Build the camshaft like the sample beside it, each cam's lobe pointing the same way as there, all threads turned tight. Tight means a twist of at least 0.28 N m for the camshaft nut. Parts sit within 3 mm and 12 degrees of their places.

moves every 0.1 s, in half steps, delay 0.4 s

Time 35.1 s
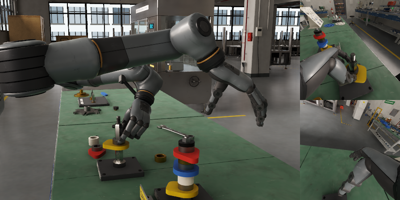C511 R546544443502597526597504476096t517487622i529606623m506607625r482607621e441514392 L472580490447584491473493596020t517478623i526429625m506455564r486457556e419539566

L502516502
L502510502
L502506502
hold
hold
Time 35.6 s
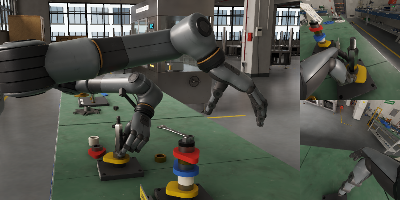C511 R546544443502597526597504476096t517487622i529606623m506607625r482607621e441514392 L472590490446584491473493596020t517478623i526429625m506455564r486457556e418544565

hold
Rm500497500
Rm500480498r501487502
Rm500453484r503461495
Ri500499500m500443461r505439469
Rm500458455r504447451
Rm500482466r502472455
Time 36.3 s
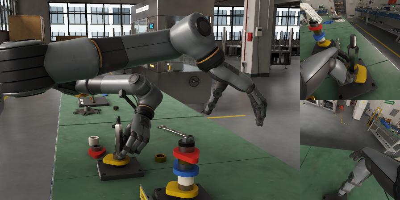C511 R545544443502597526597504477096t517487622i529606623m506605625r482607621e441514392 L472591490447584491473493596020t517478623i526429625m506455564r486457556e418544564

hold
Rm500499495r500499492
Rt500501500i500497501r500500494 L500504502t502480495i498521493
R492504511t500506502i499490502 L500502502t501491498i499510498
R480508526500498500500t500512502 L500500502500500500500t500501500i500499500
